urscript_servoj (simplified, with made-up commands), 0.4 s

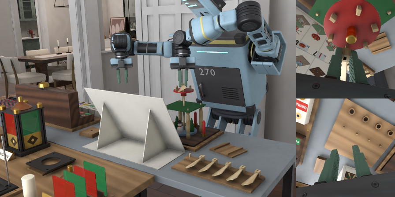R joints 114 80 -78 120 96 -101 3, 390 -400 232, 0 0 -100, -61 79 0, 26. L joints 145 6 -107 106 -77 81 -55, 422 -2 256, 27 16 -95, -50 86 0, 14. Torso joints 437. Base. Camera 1658 788 551, -76 -61 -24, -62 78 -4
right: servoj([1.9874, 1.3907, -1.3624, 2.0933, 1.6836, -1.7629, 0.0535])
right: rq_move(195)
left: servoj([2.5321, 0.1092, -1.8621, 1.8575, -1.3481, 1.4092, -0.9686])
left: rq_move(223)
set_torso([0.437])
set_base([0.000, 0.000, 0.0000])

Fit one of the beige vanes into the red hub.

left: servoj([2.5104, 0.1028, -1.8800, 1.8678, -1.3750, 1.3912, -0.9499])
left: rq_move(255)
set_base([0.000, 0.000, 0.0001])
